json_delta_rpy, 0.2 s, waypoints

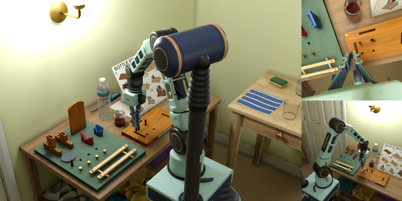R 432 -166 883, 0 1 -100, 0 -100 -1, 9. Base. Camera -569 975 1964, 53 -66 -53, -78 -62 0

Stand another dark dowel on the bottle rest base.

{"arm": {"position": {"x": -14.2, "y": -49.6, "z": 0.0}, "rotation": {"roll": -0.3, "pitch": 0.0, "yaw": 0.0}, "grip": 0.00}, "base": {"forward": -0.2, "left": -0.2, "turn_left": 0.0}}
